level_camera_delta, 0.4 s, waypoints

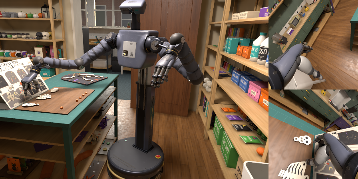R -686 444 1215, 1 100 0, -41 0 -91, 47, tips 15 5 124, 15 89 126, 6 44 74, -10 40 66, -22 40 60. L 136 256 895, 0 100 0, 64 0 77, 96, tips 15 12 123, 21 -106 124, 4 -106 125, -13 -107 122, -28 -104 102. Base. Camera 1382, 1 32 95, 100 -3 0

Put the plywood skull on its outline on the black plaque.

R496520438500502501501t500500500m499500500r500500500l500500500 L500500500500500500500 B500500500
